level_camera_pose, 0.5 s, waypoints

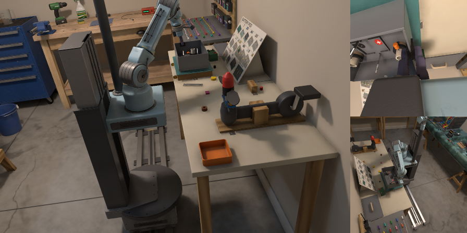R -16 579 1854, 17 99 2, -9 0 100, 11. Base. Camera 1539, -6 52 85, 99 11 0
R496645713517599502491500600011 B500500500

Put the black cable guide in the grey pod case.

R496645713517599502491500600026
